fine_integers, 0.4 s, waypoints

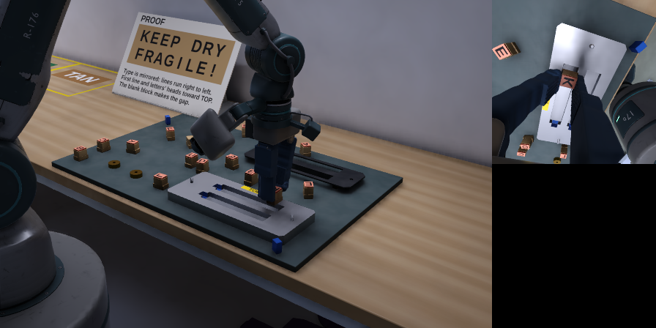R 455 -161 64, -1 1 -100, -100 -3 1, 20. Base. Camera -260 -699 523, 70 58 -41, 64 -77 1
45455,-16117,6354,22591,-21818,-137,2033,0,0,0

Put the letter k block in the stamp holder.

45559,-15908,6327,22598,-21788,-114,27,-2,2,1
